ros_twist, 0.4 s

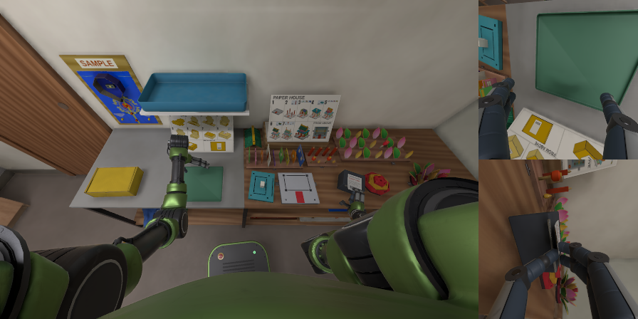R 370 -695 867, 86 -49 -14, 12 -7 99, 0, tips 0 -7 145, 12 7 146, -12 7 146. L 579 194 923, -3 -39 -92, 6 92 -39, 126, tips 0 75 145, 12 -74 147, -12 -74 146. Base. Head -6 57. Camera 103 -9 1725, 54 -5 -84, -10 -99 0

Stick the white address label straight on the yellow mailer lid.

right_twist: {linear: {x: 0.017, y: -0.010, z: 0.128}, angular: {x: 0.11, y: 0.19, z: 0.00}}
right_gripper: {position: 0.000}
right_thumb: {thumb_x: 0.000, thumb_y: 0.000, thumb_z: 0.000}
right_index: {index_x: 0.000, index_y: 0.000, index_z: 0.000}
right_middle: {middle_x: 0.000, middle_y: 0.000, middle_z: 0.000}
left_twist: {linear: {x: -0.001, y: 0.001, z: 0.001}, angular: {x: 0.00, y: 0.00, z: 0.00}}
left_gripper: {position: 0.126}
left_thumb: {thumb_x: 0.000, thumb_y: 0.000, thumb_z: 0.000}
left_index: {index_x: 0.000, index_y: 0.000, index_z: 0.000}
left_middle: {middle_x: 0.000, middle_y: 0.000, middle_z: 0.000}
cmd_vel: {linear: {x: 0.000, y: 0.000}, angular: {z: 0.000}}
head: {pan: 0.00, tilt: 0.00}
